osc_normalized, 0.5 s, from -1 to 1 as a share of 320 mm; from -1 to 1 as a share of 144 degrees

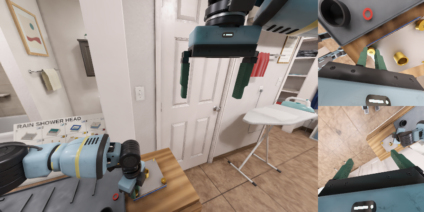R 418 -107 487, 0 0 -100, 0 100 0, 110. L 459 112 50, 0 0 -100, 95 -32 0, 21. Base. Camera 179 3 546, 93 3 -36, 3 -100 0

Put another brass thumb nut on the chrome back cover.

[0.000, 0.000, 0.000, 0.000, 0.000, 0.000, -1.00, -0.002, 0.003, -0.001, 0.002, -0.004, -0.430, 0.99, 0.000, 0.000, 0.000]
